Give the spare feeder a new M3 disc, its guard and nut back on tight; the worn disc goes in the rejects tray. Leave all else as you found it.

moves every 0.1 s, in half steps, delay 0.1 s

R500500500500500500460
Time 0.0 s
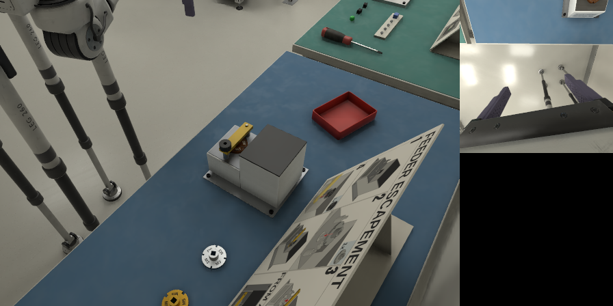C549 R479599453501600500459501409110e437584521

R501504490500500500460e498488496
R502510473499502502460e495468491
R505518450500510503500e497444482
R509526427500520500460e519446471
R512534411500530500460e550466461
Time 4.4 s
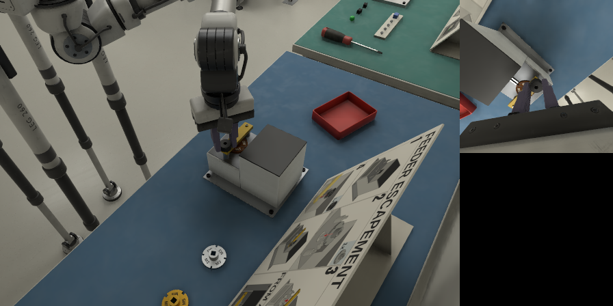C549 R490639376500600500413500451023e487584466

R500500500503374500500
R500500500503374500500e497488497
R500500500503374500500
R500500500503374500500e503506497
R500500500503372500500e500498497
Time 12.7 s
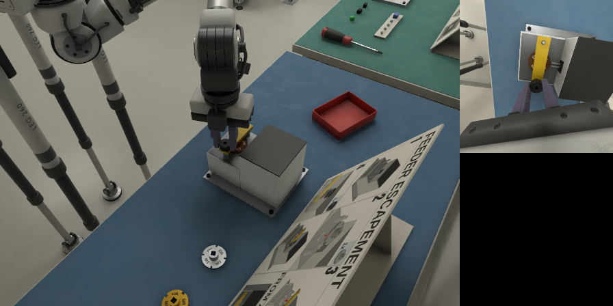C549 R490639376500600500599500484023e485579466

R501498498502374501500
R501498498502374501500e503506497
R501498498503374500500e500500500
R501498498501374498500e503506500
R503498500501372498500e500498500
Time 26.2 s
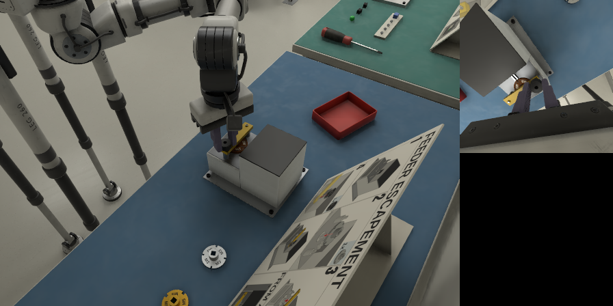C549 R491638376500600500425500434023e490597464

R500500500501372498500
R500500500501374498500
R500500500501374498500
R500500500503374500500
R500500500503374500500
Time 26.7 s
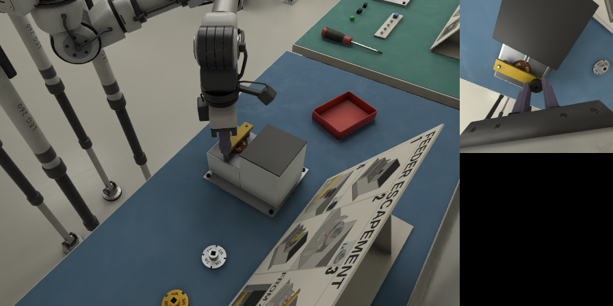C549 R491638376500600499527499404023e488590465

R500500500503374500500
R500500500503372500500e487454500
R500500500503372500500
R500500500503374500500e491470498
R500500500502374501500e498494499
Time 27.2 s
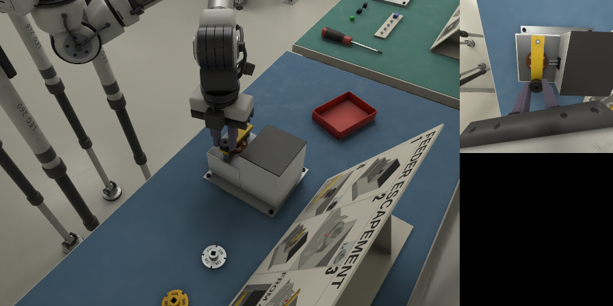C549 R490638376501600500596499472023e486581466

R500500500502374501500e498494499
R500498500502374501500e501504498
R500498500502374501500
R500498500502374501500e503506500
R500498500502372501500e501500498
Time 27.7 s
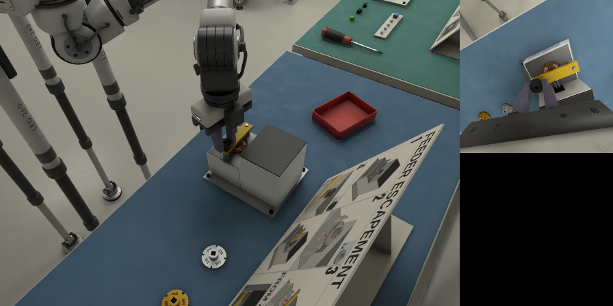C549 R490638376500600500559500581023e485579466

R500498500502372501500e503506500
R500498500503374500500e500498500
R500498500503374500500e498496499
R500498500503374500500e500500500
R500498500503374500500
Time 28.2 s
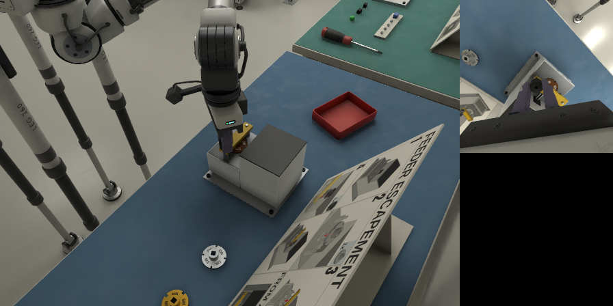C549 R490638375500600499463501593023e485580466

R502498501503374500500
R502498501503382500500e485460496
R502498501503422500500
hold
R502498501502494501500
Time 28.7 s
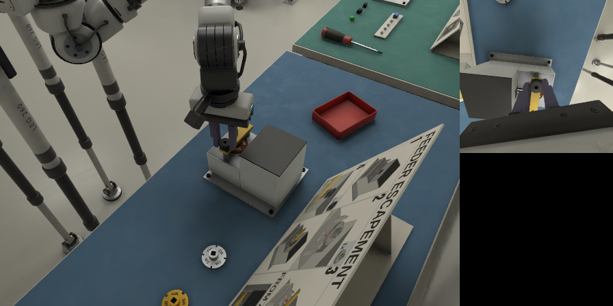C549 R490638375501600499404501528023e483574466

hold
R502498501502500501514
R502498501502504501509
R502498501502508501500
R499500502502516501500
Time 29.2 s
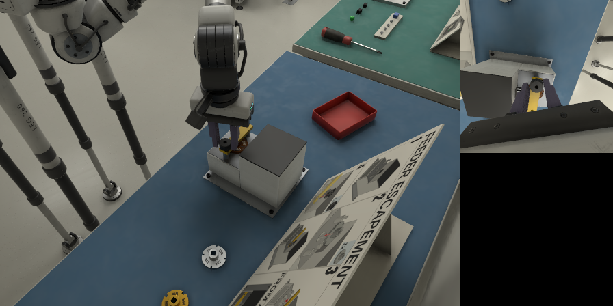C549 R491638376500600499405501530032e483574466

R498502499502528501500
R498502499500564500500
R500500500500598500500
R499500502499616502500
R500500500499618502500e516544500
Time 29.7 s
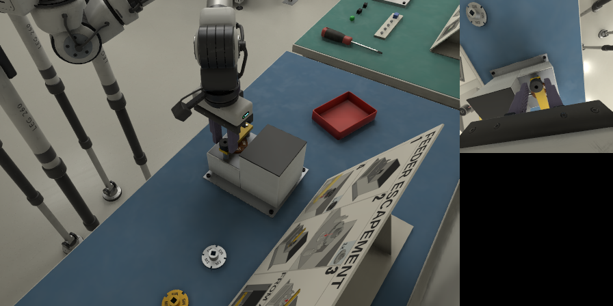C549 R490638376500600500440500580032e485579466

R500500500497620500500
R500502500498620499500
R500500500498620499500
R498500499500620500500
R501500498500620500500e509534495
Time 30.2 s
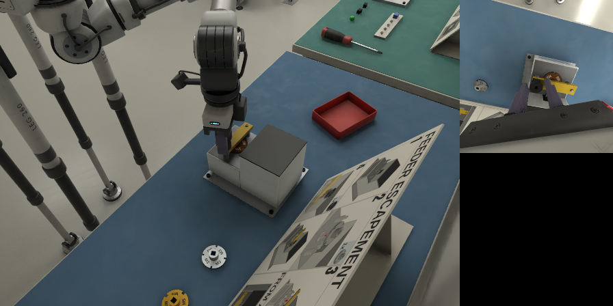C549 R490638376500600500531500595032e488587466

R500500500500620500500
R500500500499620502500
R500500500499620502500
R500502500499618502500e500500500
R500500500500610500500
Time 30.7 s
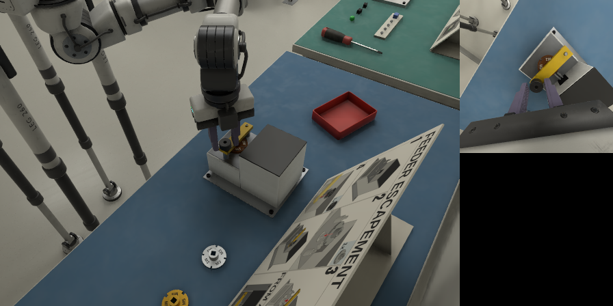C549 R490638376500600500598500519032e490595464

R500500500500572500500
R500500500500530500500
hold
hold
R500500500500500500481
hold
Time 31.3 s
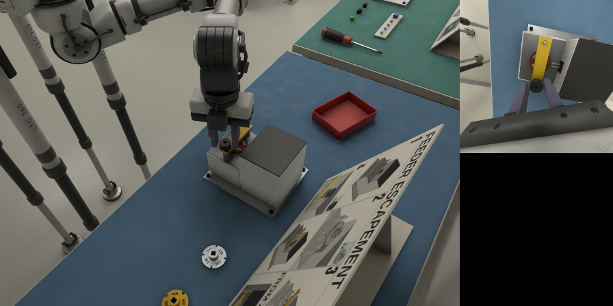C549 R491638376500600501597500476032e490595464

hold
hold
hold
hold
R500500500500492500500
R500500500500450500500
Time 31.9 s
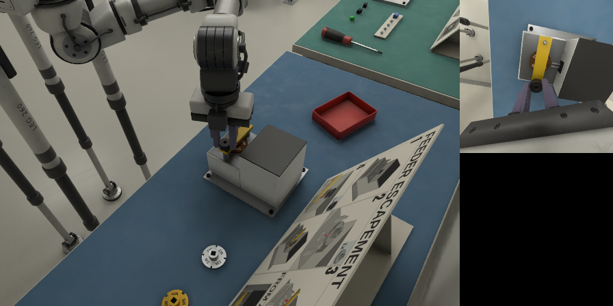C549 R491638376500600501597500476023e490595464

R500500500500406500500
R500498500500382500500
R500498500501376498500
R500498500501376498500
R500498500501376498500
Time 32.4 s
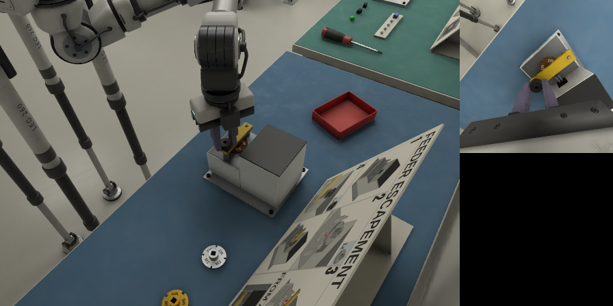C549 R490638376500600500586500550023e488589465

R500496500503376500500
R500496500503376500500
R500496500503376500500e491472498
R500496500503376500500e498492496
R502496501503376500500
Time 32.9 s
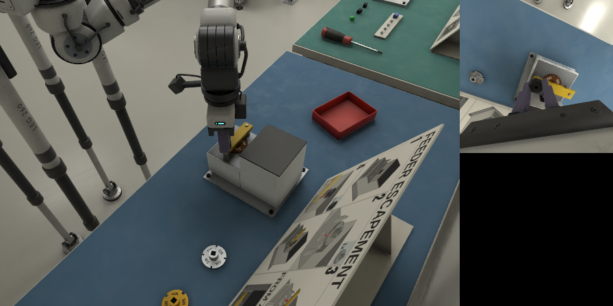C549 R490638375500600499484501599023e485580466

R500498500503376500500e500498497
R500498500503376500500e500498500
R500500500502384501500
R502498501501424498500
R499498502500468500500
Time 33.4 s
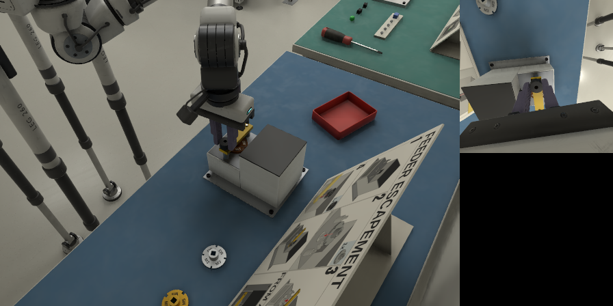C549 R491637376500600500409500542023e485577465

hold
hold
R494484501500506500500
R483470502500516500500
R462470505500540500500
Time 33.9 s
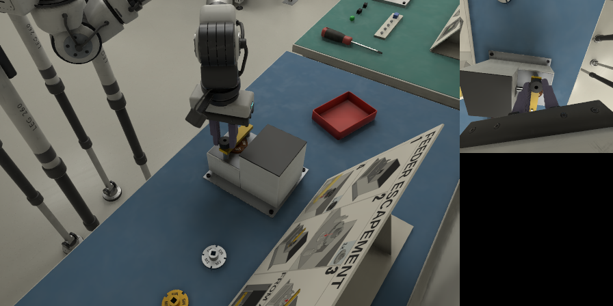C549 R490635376500600500405500531023e483575466

R443484509500568500500e504516508
R430508512500590500500e511534509
R429532514499600502500e515546507
R437554510499604502500e519558503
R450568507499606502500
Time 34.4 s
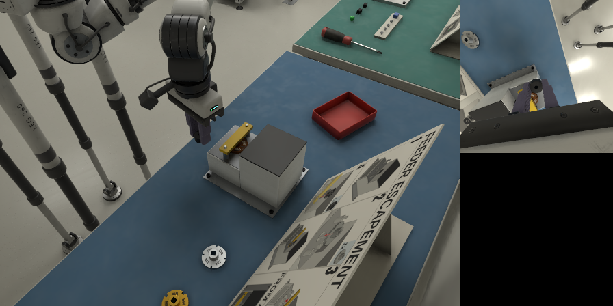C549 R474636378500600500447500585023e486583468

R462576505499606502500
R473580504499604502500
R482578503498592499500
R489572501498576499500
R494556501500546500500
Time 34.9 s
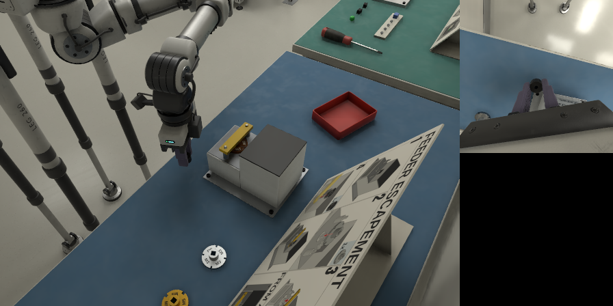C549 R467654379500600500525500597023e489596467

R499540502500520500500
R500520500
hold
hold
R500500500500500500514
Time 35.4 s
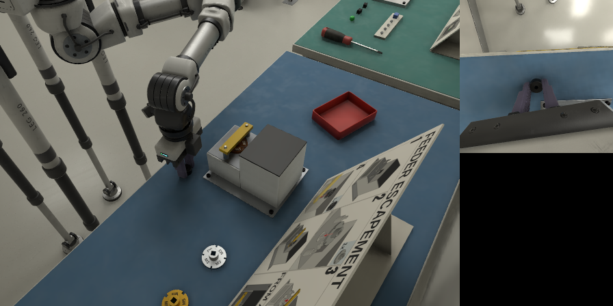C549 R467663379500600500545500589023e490601466

R500500500500500500513
hold
hold
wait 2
R500490500500502500500
R500470500499504502500
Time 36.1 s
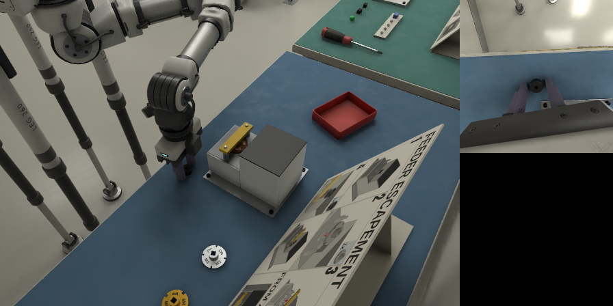C549 R467663379500600500545500589036e490601466

R504444501499524502500e496484505
R510422501500558500500e498482506
R522412502500586500500
R531412503500602500500
R547422506500610500500
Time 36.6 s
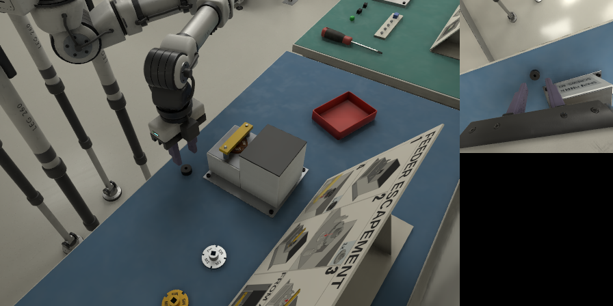C549 R469646380500600500580500561036e489596467

R565436507500612500500
R579456508500610500500e502522504
R585478511499606502500
R582504511500598500500e496502515
R573526509500582500500e489472522
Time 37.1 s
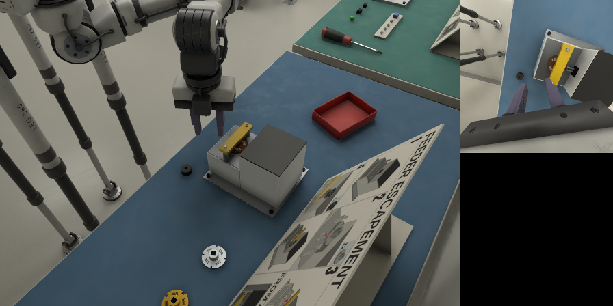C549 R487634382499600500595501470036e489599469

R555536506500558500500e492478516
R529538503498528499500
R510530501
hold
R500504500500500500500
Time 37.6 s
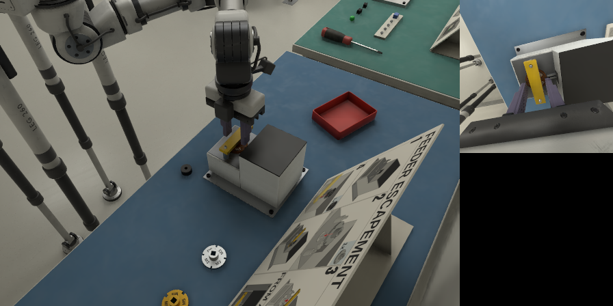C549 R496642383500600500579500439036e488598472

hold
hold
hold
R500500500500500500474
hold
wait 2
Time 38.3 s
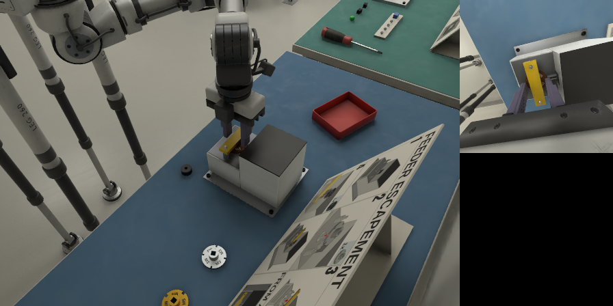C549 R496642383500600500579500439029e488598472

hold
hold
R500492500
R500476500
R496460505e493466505
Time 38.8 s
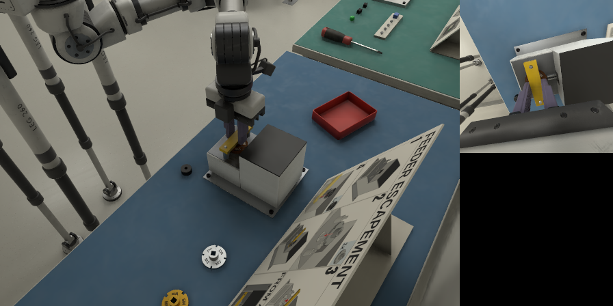C549 R496641383500600500579500439021e488598472

R487452513e484438510
R471462523
R451488537
R439522548
R438552550
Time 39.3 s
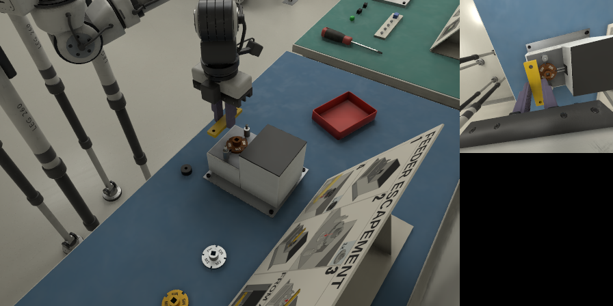C549 R489634389500600500579500439021e484589477

R444576542
R456592531
R471594520
R484586510
R493570505
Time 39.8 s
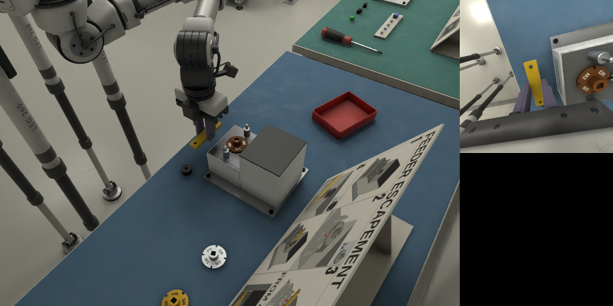C549 R478657398500600500579500439021e480600487

R497550500
R500528500
R500512500
hold
hold
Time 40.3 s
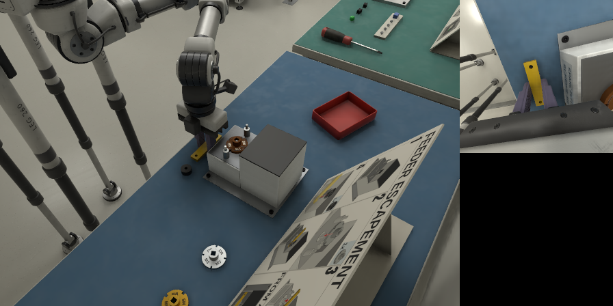C549 R478664398500600500579500439021e480604488

R500500500500500500515
R500500500500500500511
hold
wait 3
R500498500
R500482500
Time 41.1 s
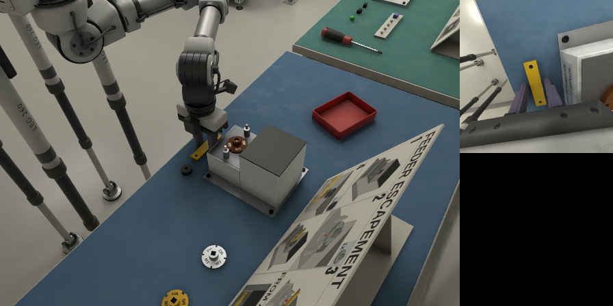C549 R478664398500600500579500439032e480604488

R501464498
R508438496
R516418490
R531412479
R544418466
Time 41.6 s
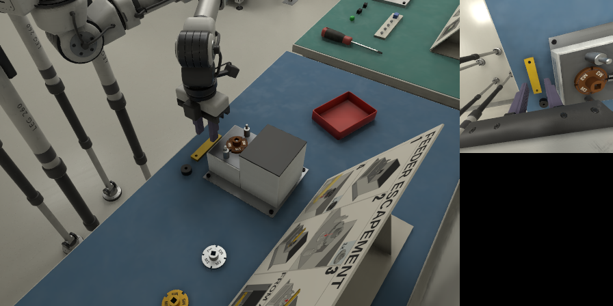C549 R480650396500600500579500439032e480598487

R561438452
R572462445
R561496452501500498500
R545522465
R524534481
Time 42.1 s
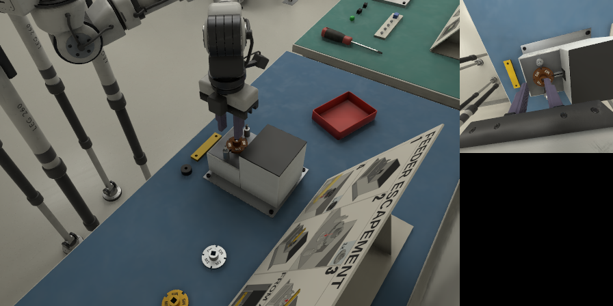C549 R495641384500600501579501439032e486592473

R511532493
R501520498
hold
R499502502
hold
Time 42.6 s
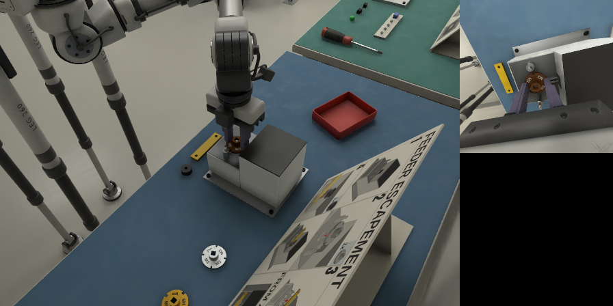C549 R496645383500600500579500439032e487594472

hold
hold
R500500500500500500476
hold
hold
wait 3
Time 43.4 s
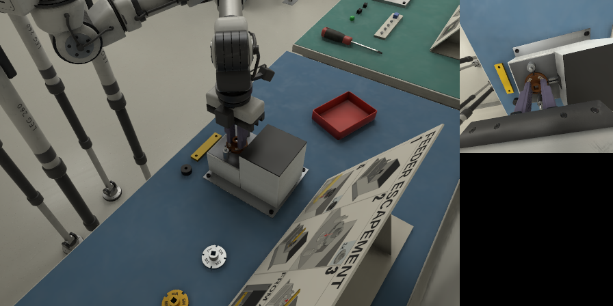C549 R496645383500600500579500439018e487594472

R500492500
R500476500
R504456501
R512436505
R529430512
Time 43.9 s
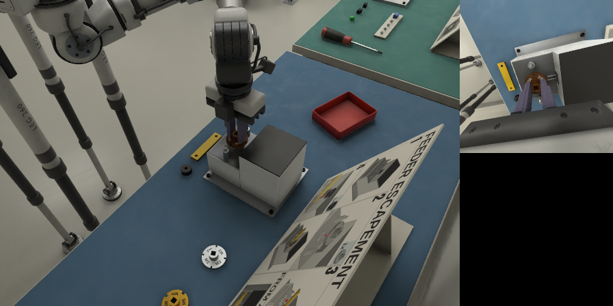C549 R497637384500600500579500439018e486590472

R555438525
R576458537
R589482543
R595504545500500500500e494504516
R597518547e494494510
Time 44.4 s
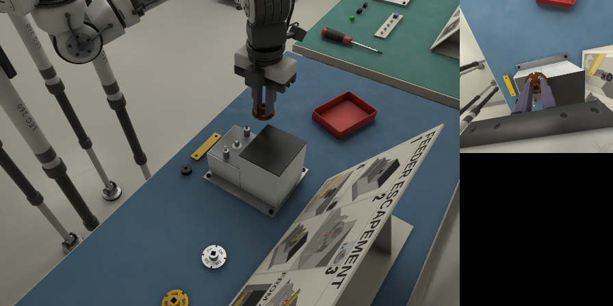C549 R516628393500600500579500439018e484588475

R597528547e496500507
R594532547
R593538544
R592542543
R590546541
